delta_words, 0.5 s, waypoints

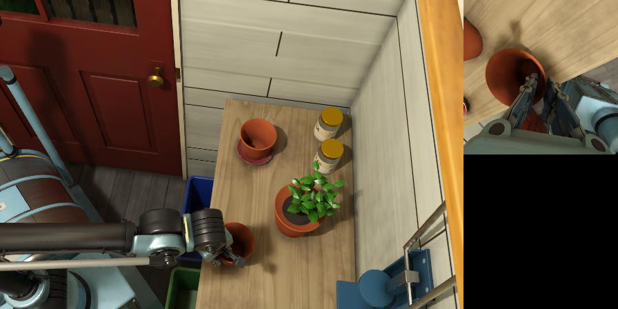R 42 1182 354, 13 99 9, -77 16 -62, 20. Camera 1274, 6 87 49, 100 -7 0

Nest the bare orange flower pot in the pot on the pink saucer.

R right 1 up 12 tipaway 0 close 20
